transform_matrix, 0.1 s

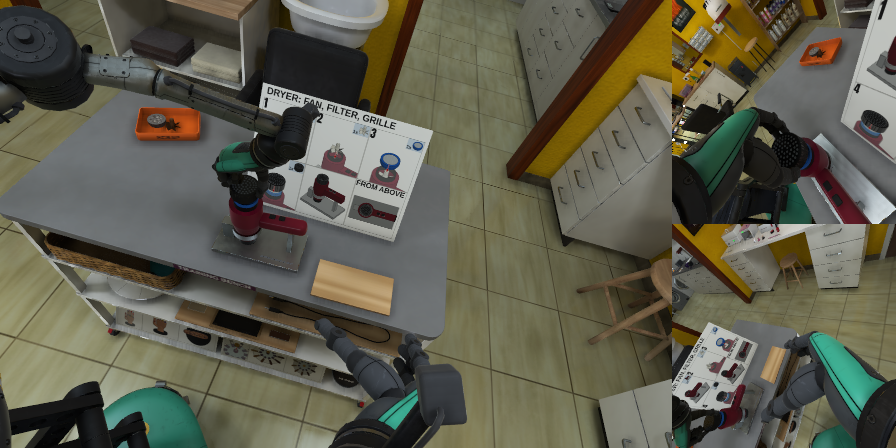R 483 -146 379, 25 83 -50, 78 -48 -39, 96, tips 15 -12 123, 21 106 124, 4 106 125, -13 107 122, -28 104 102. L 512 268 204, -1 0 -100, 54 -84 -1, 52, tips 15 -12 125, 24 -79 125, 6 -79 125, -10 -42 56, -22 -42 51. Base. Camera 322 -208 760, 44 44 -79, 83 -53 16
right matrix: 0.566 0.784 0.255 0.483 0.295 -0.481 0.826 -0.146 0.770 -0.392 -0.503 0.379; gripper: 0.096; thumb: 0.015 -0.012 0.123; index: 0.021 0.106 0.124; middle: 0.004 0.106 0.125; ring: -0.013 0.107 0.122; little: -0.028 0.104 0.102
left matrix: 0.840 0.543 -0.015 0.512 0.543 -0.840 0.003 0.268 -0.011 -0.011 -1.000 0.204; gripper: 0.052; thumb: 0.015 -0.012 0.125; index: 0.024 -0.079 0.125; middle: 0.006 -0.079 0.125; ring: -0.010 -0.042 0.056; little: -0.022 -0.042 0.051
base: 0.000 0.000 0.000

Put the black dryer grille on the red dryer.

left matrix: 0.841 0.541 -0.013 0.512 0.541 -0.841 0.002 0.268 -0.010 -0.008 -1.000 0.201; gripper: 0.037; thumb: 0.016 -0.029 0.123; index: 0.023 -0.070 0.124; middle: 0.006 -0.069 0.123
